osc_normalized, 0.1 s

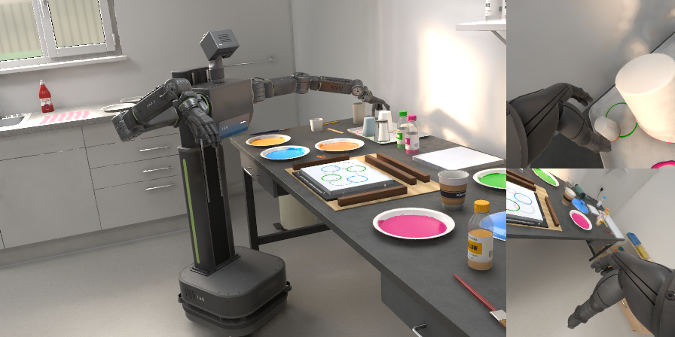R 443 -468 252, 0 0 -100, 100 0 0, 81, tips 13 -10 103, 18 89 104, 3 90 105, -11 90 102, -24 88 86. L 401 811 69, 9 13 -99, -55 -82 -15, 72, tips 13 3 105, 20 -81 106, 6 -82 105, -8 -33 56, -18 -33 50. Base. Camera 1648 -1590 645, -64 71 -29, 76 65 -9

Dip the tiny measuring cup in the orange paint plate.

[0.000, 0.000, 0.000, 0.000, 0.000, 0.000, -1.00, 0.000, 0.000, 0.000, 0.000, 0.000, 0.000, 0.000, 0.000, 0.000, 0.000, 0.000, 0.000, 0.000, 0.000, 0.000, -0.012, 0.007, -0.044, 0.000, 0.000, 0.000, -0.59, 0.000, -0.013, 0.000, 0.000, 0.013, 0.000, 0.000, 0.012, 0.000, 0.000, 0.000, 0.000, 0.000, 0.000, 0.000, 0.000, 0.000, 0.000]
